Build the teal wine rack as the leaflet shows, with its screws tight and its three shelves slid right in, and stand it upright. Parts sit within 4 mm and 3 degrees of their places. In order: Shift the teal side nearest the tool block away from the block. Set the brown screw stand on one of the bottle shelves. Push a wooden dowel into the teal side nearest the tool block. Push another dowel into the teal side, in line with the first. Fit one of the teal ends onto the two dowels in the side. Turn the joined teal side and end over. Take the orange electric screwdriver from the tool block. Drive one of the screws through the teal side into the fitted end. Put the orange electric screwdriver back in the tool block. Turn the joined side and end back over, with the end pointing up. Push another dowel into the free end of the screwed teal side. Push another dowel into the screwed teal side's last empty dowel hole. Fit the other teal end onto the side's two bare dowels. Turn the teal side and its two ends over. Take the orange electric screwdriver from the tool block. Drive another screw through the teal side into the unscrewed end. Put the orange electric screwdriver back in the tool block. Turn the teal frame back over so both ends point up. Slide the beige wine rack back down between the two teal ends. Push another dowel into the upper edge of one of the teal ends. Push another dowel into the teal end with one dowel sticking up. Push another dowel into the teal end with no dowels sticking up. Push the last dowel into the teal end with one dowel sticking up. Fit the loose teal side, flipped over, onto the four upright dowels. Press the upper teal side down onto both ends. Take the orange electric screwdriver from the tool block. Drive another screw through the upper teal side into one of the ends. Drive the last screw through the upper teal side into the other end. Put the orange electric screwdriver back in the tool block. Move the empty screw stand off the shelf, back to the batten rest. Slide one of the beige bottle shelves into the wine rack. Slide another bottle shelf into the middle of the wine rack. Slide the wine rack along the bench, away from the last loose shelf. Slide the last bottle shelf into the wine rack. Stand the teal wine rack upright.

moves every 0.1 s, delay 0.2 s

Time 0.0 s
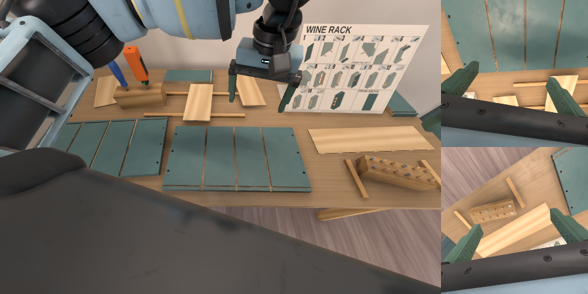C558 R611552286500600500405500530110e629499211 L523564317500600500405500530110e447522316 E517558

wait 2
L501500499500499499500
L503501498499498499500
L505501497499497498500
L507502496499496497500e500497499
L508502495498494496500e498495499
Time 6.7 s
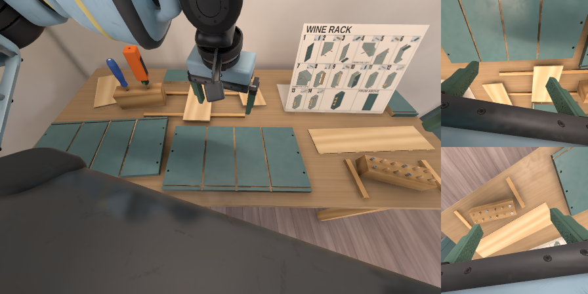C558 R611552286500600500405500530110e629499211 L504564317507598519405501532110e423513313 E517558

hold
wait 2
R502498497503500499500
R504496492507500498500
R504494488510500497500
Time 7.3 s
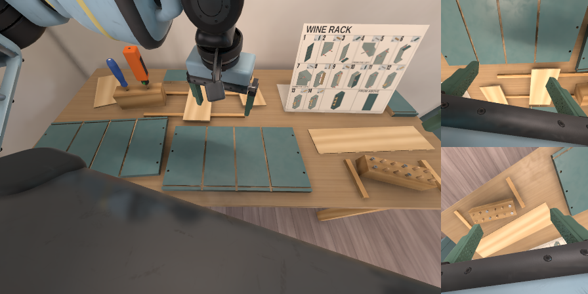C558 R611552286501600501405500530110e629499210 L503565316505598517405500531110e423513313 E517558

R503494488511500497500e506506472
R501495492508500498500
R500498497504500499500
hold
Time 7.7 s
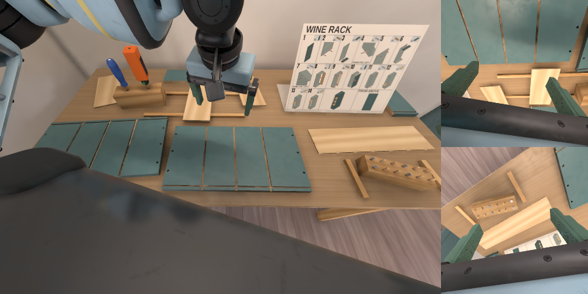C558 R613550282505599515405500530110e632502199 L503565316505598517405500531110e423513313 E517558

hold
hold
hold
B500502507
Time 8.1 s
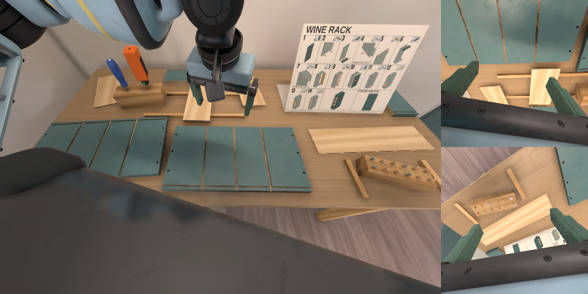C558 R613550282505598517405500530110e632503199 L503565316505598517405500531110e423513313 E517558

B499505519
B498508534
B497512547
B497515558
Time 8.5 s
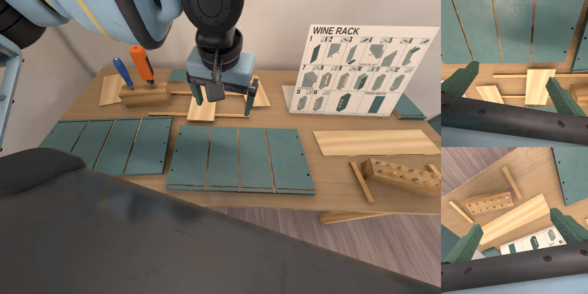C558 R613550282505598517405500530110e632503199 L503565316505598517405500531110e423513313 E517558

B497517566
B496518571
B495518574
B495518573
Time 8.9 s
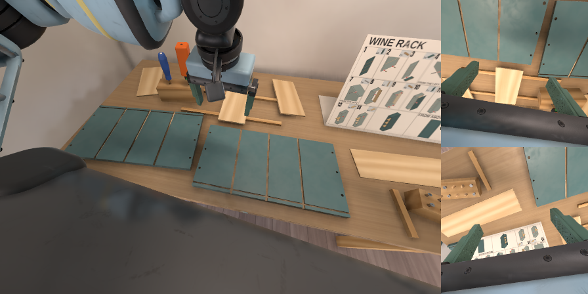C558 R613550282505598516405500530110e632502199 L503565316505598517405500531110e423513313 E517558

B496517570
B497516562
B497513553
B498510541
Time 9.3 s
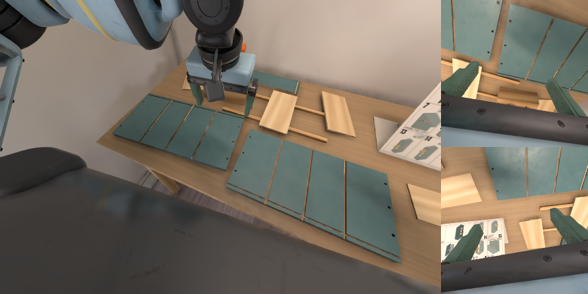C558 R613550281505598516405500530110e633502195 L503565316505598517405500531110e427513315 E518558

B499507527
B499503512
hold
hold
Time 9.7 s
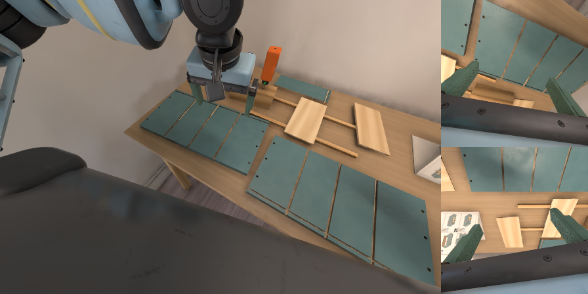C558 R613550281505598516405500530110e632502199 L503565316506598517405500531110e423513313 E518558

hold
hold
E499500
E486494
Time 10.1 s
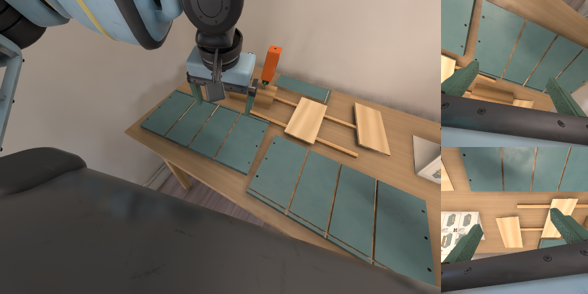C558 R613550282505598517405500530110e632503199 L503565316505598517405500531110e423513313 E517558

E462483
E438472
E432469
E448476
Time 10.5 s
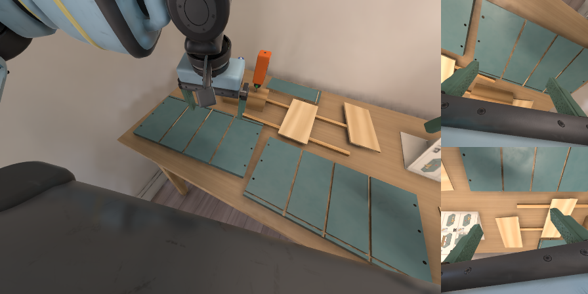C555 R606551294503598517402500518110e635504214 L493566315503598517402500519110e414514302 E510555

hold
hold
hold
hold
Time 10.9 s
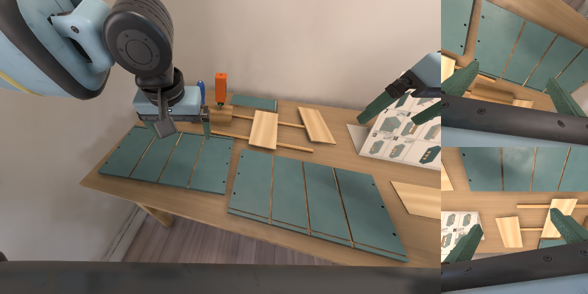C550 R593553310500598517400500501110e635505237 L477568311500598518400500501110e402516284 E500550

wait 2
L494502502
L486504506499501499500
L474508511497502497500
L464511515497503496500
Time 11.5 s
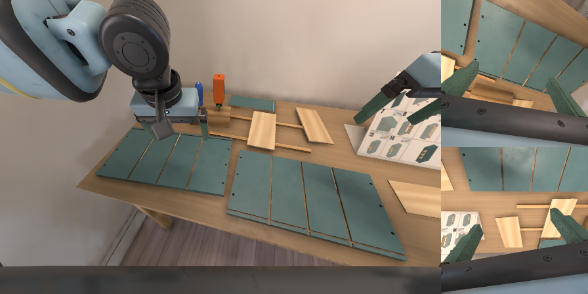C550 R592553311500598517400500500110e635505237 L475568311500598517400500501110e399517283 E500550

L457513517497503496500
L456513518496503496500e468515480
L456513518496503496500
L456513518497503496500
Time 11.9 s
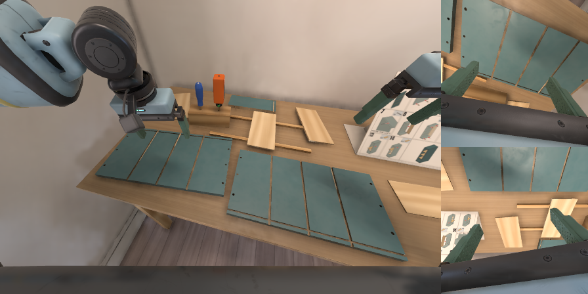C550 R592553311500598518400500500110e635505237 L460573318506599513400506505110e386525276 E500550

L455514518497503496500
L455513519497503496500
L455513518496503496500
L455513518496503496500e490508490
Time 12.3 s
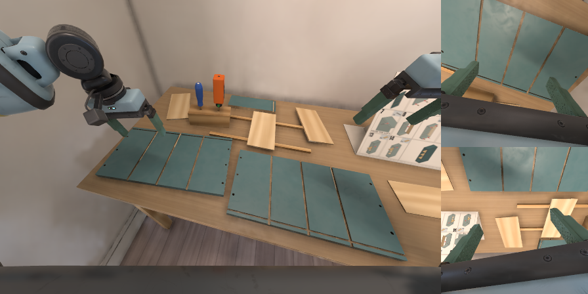C550 R592553311500598518400500500110e635506237 L441579326513599507401513509110e377532269 E500550

L455513518497502496500e493505493
L456513518497502496500
L457513517497503496500
L461511517498503496500
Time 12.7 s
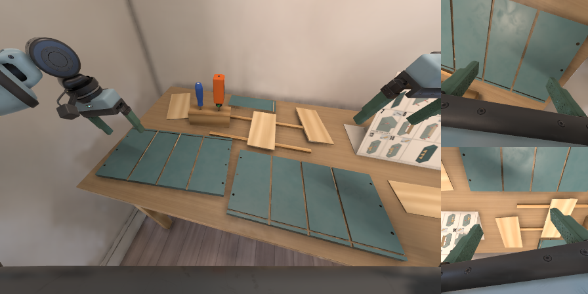C550 R592553311500598517400500500110e635505237 L422584334520598501403520512110e374535266 E500550

L471509512498502497500
L482505508
L491502504500501500500
hold
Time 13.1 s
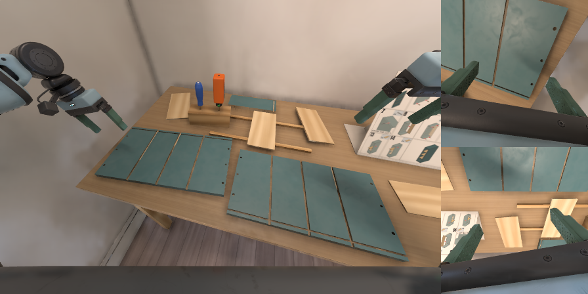C550 R592552311500598518400500500110e635505237 L407588340526597496405526515110e375538267 E500550

L500500500500500500500
hold
hold
R501500500
R502500499
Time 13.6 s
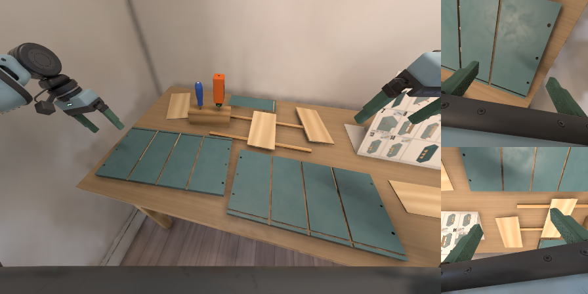C550 R592552311500598517400500500110e635505237 L405589341526597496405526515110e375538267 E500550

R505499499500501500500
R508499498500502500500
R510499497501503501500e504501491
R512499496501503501500e505502490
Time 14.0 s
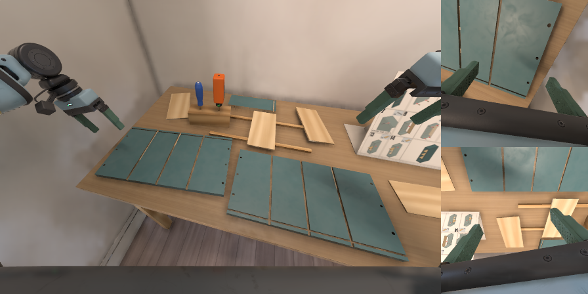C550 R594552310500598517400500502110e636506236 L406589341526597496405526515110e375538267 E500550

R514498495501503501500e505504490
R516499495500503501500e506507489 L500501500
R517499494500503501500e507508486
R518500493500504502500e507509486
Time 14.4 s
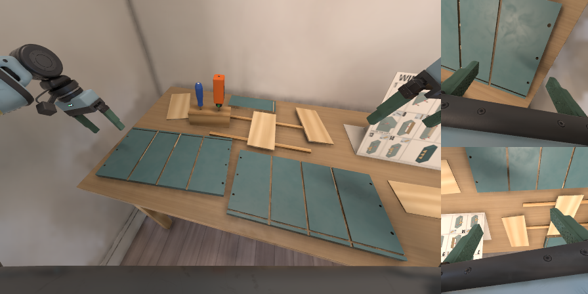C550 R600552308499598519400498506110e639508232 L406589341526597496405526515110e375538268 E500550

R518501492501504502500e508511484
R518503492501504503500e508513485
R518504491500504503500e508515485
R517506491500503504500e507517487
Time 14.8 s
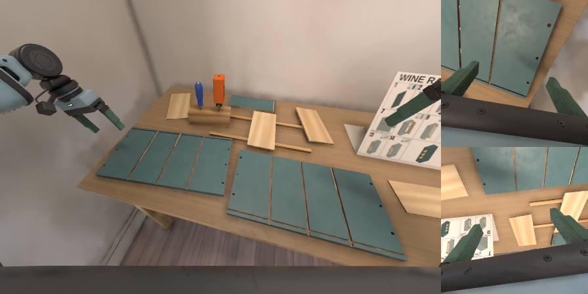C550 R608553305497598520401494512110e642513225 L406589341526597496405526515110e375538268 E500550

R515507491500503504500e507520489
R513508492500502505500e507522490
R511510492499501505500e506523493
R508512493499500506500e505524495
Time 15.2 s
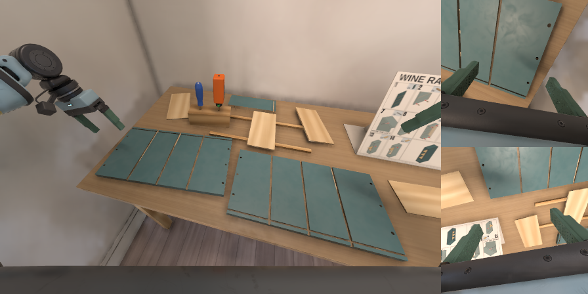C550 R614555301491597520402488516110e645522220 L406589341526597496405526515110e375538268 E500550

R504514495499500506500e504525497
R500514498500499506500e503527501
R496514499500497506500e503528504
R492514501500495506500e501527507
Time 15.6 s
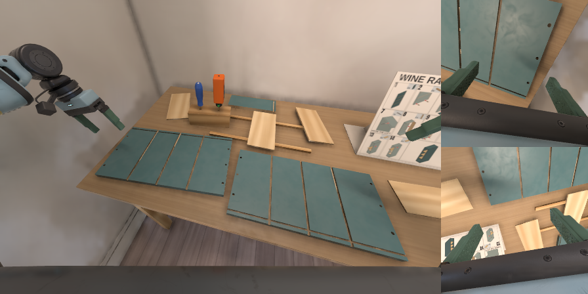C550 R616561299482596519404479516110e647533218 L406589341526597496405526515110e375538267 E500550

R488514504499494506500e500527512
R484513506499493506500e498526515
R479511509500492506500e496526519
R474511511500492506500e494525523
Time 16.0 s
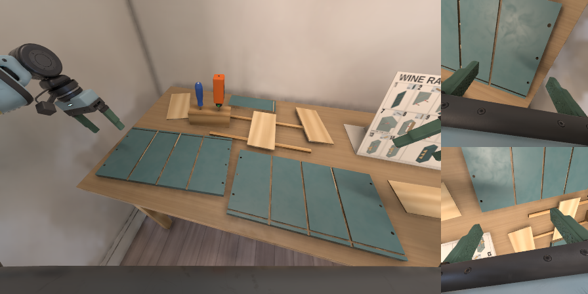C550 R612567301471594517405470507110e647545223 L406589341526597496405526515110e375538267 E500550

R466511516499493507500e491523530
R457512522498495509500e488520536
R448512526497498511500e485519538
R442511527496500512500e482516540
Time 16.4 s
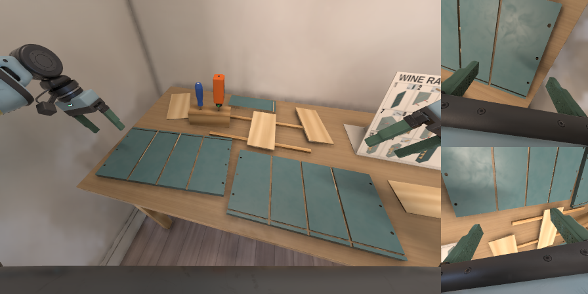C550 R597572307460591512408460498110e643555236 L406589341526597496405526515110e375538268 E500550

R438509525495501511500e479511542
R436506523494501509500e478506541
R435503519494500507500e476501540
R435501515494499505500e474496539
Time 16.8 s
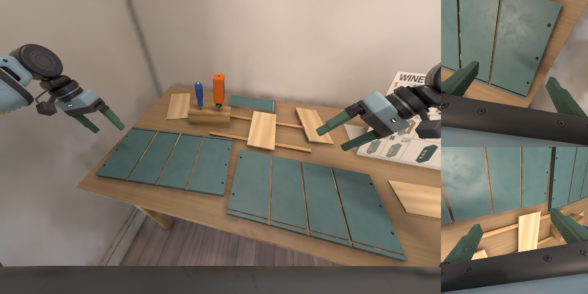C550 R571576318447584505416446502110e634560253 L406589341526597496405526515110e375538267 E500550

R437500512495499503500e473493537
R439499509495499501500e472487536
R442499505495500499500e471485533
R446500503496500497500e471481530
